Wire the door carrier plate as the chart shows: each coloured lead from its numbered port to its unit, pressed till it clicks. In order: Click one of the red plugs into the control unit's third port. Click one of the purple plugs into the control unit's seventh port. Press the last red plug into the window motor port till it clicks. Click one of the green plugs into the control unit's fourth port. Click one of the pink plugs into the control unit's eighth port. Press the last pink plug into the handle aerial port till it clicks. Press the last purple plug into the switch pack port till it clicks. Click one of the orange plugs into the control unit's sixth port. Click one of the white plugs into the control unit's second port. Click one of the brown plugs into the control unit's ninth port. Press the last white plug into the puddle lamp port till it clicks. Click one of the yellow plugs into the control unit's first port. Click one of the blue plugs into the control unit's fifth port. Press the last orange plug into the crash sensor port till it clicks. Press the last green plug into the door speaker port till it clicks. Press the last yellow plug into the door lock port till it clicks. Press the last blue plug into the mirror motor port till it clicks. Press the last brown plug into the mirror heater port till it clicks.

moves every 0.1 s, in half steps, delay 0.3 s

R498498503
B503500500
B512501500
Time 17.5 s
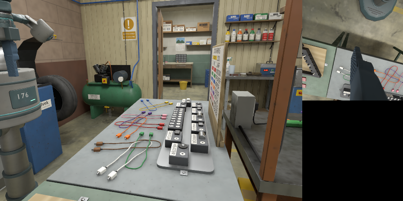C515 R387517396500600500523500597090e341386445

B524502500
B536504501
B546505501
R503498502 B553505501
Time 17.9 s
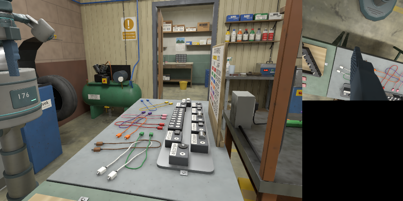C515 R391517396500600500523500597090e346386444

B558506500
B561506501
B562506501
B559505501
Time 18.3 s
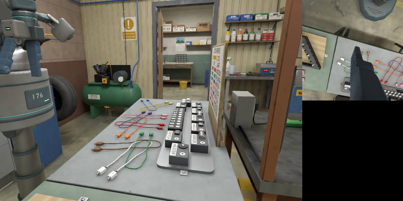C515 R413517393500600500523500597090e367386442

B553505500
B545505501
B536504501
B525502500
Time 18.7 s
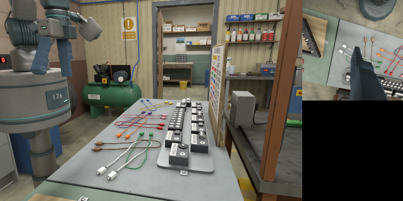C515 R438517390500600500522500597090e391386439

B513501500
hold
hold
hold
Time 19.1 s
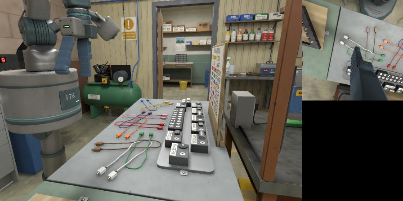C515 R449517388500600500522500597090e402385438

hold
hold
hold
hold
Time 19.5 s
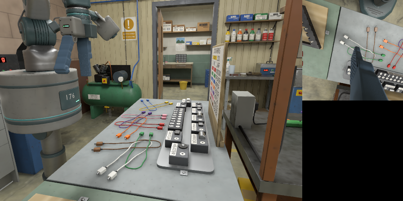C515 R449517389500600500522500597090e403386438

R502504514498488506496
R509516529495472516485
R519532549490450530500
R526542563485432538485
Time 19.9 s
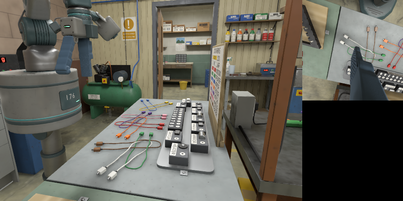C515 R449517389498600500519501598090e404386438

R532550575479416546500
R534552582475404551485
R539554583471398550500
R540554581467396548486
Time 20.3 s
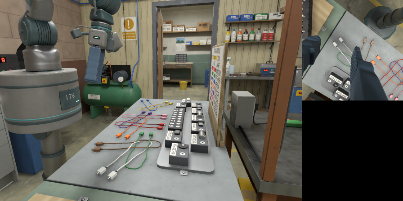C515 R455526401476595483471510595062e419391443

R544554579467396545500
R548554580466396540491
R552554582468396534500
R552554585470398530500
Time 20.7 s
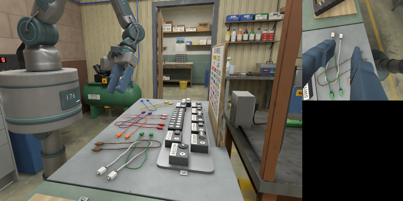C515 R464538418473576441411504546035e441404462

R552556585475402524500
R554558586481406519500
R552558588488412513500
R552558588496416509500
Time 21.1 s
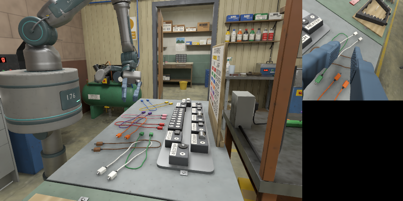C515 R476550436512557419405484475027e454420487

R553560590504424505500
R550560591509430501500
R548560590514436498500
R545560585520444497500
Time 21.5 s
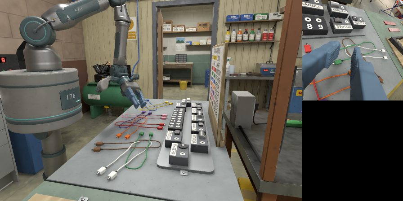C515 R488563456554555437438475426027e458433499

R542558565520456497500
R538552543515470496500
R529540518510484497500
R518524503506492499500
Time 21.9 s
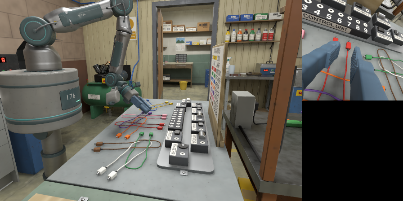C515 R497576474574560469473485405027e463445499

R506510495
hold
hold
hold
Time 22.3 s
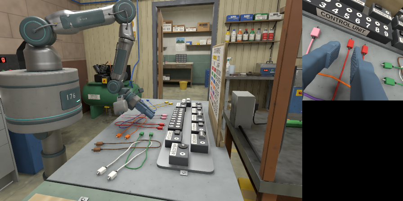C515 R502583477577560478481490402027e466451495

hold
hold
R498494496
hold
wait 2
